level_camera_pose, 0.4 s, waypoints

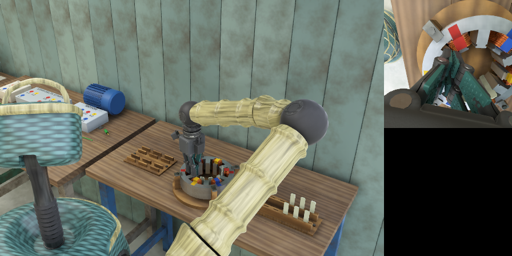R -6 904 1271, 1 100 -1, 76 0 65, 1. Camera 1007, 0 50 87, 100 1 0
R498726568501600499576500565001

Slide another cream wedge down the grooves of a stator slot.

R499725568501600499576500565016
